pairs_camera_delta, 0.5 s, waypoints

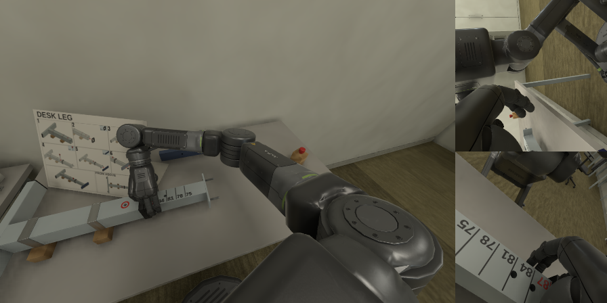R -240 162 545, -7 73 68, 31 67 -68, 62, tips 15 9 124, 24 86 125, 6 86 126, -10 42 58, -22 41 53. L -444 391 161, 14 -4 99, -98 -18 13, 81, tips 15 2 124, 23 -94 125, 6 -95 125, -10 -41 66, -22 -40 59. Base. Head -37 42. Camera 579, 3 -71 -70

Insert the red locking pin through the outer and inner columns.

R: position x=+1 y=-20 z=-19 grip=+1 thumb thumb_x=+0 thumb_y=-1 thumb_z=+0 index index_x=+0 index_y=-1 index_z=+0 middle middle_x=+0 middle_y=+1 middle_z=-1 ring ring_x=+0 ring_y=-2 ring_z=+6 little little_x=+1 little_y=-2 little_z=+6 | L: position x=+0 y=+0 z=+0 grip=+1 thumb thumb_x=+0 thumb_y=+1 thumb_z=+0 index index_x=+0 index_y=-1 index_z=+0 middle middle_x=+0 middle_y=-1 middle_z=+0 ring ring_x=+0 ring_y=+0 ring_z=+0 little little_x=+0 little_y=+0 little_z=-1 | base forward=+0 left=+0 turn_left=+0.0
